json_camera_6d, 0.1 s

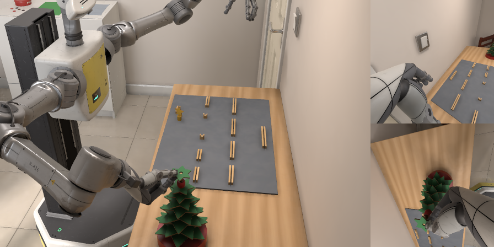R -32 129 991, 76 -30 58, -5 86 51, 0, tips 18 45 134, 18 58 136, 7 48 68, -11 46 60. L 217 -460 1678, -28 93 24, -74 -36 56, 104, tips 9 10 133, 25 -112 135, 6 -113 135, -11 -113 131. Base. Camera 893, -1 -83 -55
{"right": {"position": [-0.032, 0.129, 0.991], "rotation": [0.653, 0.415, -0.633, -0.051, 0.859, 0.510], "gripper": 0.000, "thumb": [0.018, 0.045, 0.134], "index": [0.018, 0.058, 0.136], "middle": [0.007, 0.048, 0.068], "ring": [-0.011, 0.046, 0.060]}, "left": {"position": [0.217, -0.460, 1.678], "rotation": [-0.611, 0.018, -0.791, -0.741, -0.364, 0.564], "gripper": 0.104, "thumb": [0.009, 0.010, 0.133], "index": [0.025, -0.112, 0.135], "middle": [0.006, -0.113, 0.135], "ring": [-0.011, -0.113, 0.131]}, "base": [0.000, 0.000, 0.000]}

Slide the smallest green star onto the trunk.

{"right": {"position": [-0.033, 0.132, 0.993], "rotation": [0.654, 0.414, -0.634, -0.051, 0.859, 0.509], "gripper": 0.000, "thumb": [0.020, 0.071, 0.122], "index": [0.024, 0.029, 0.121], "middle": [0.007, 0.048, 0.068], "ring": [-0.011, 0.046, 0.060]}, "left": {"position": [0.217, -0.460, 1.678], "rotation": [-0.611, 0.017, -0.791, -0.741, -0.364, 0.564], "gripper": 0.104, "thumb": [0.009, 0.010, 0.133], "index": [0.025, -0.112, 0.135], "middle": [0.007, -0.113, 0.135], "ring": [-0.011, -0.113, 0.131]}, "base": [0.000, 0.000, 0.000]}
